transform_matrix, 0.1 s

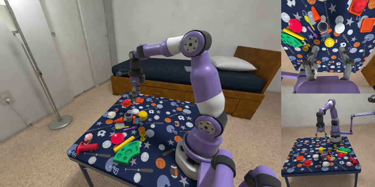R 330 -76 648, -1 0 -100, 32 -95 0, 62. Camera 49 323 925, 47 -74 -47, -84 -54 0
matrix: 0.946 0.324 -0.005 0.330 0.324 -0.946 0.000 -0.076 -0.005 -0.001 -1.000 0.648; gripper: 0.062

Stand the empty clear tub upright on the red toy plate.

matrix: 0.907 0.421 0.002 0.350 0.421 -0.907 0.004 -0.056 0.003 -0.003 -1.000 0.606
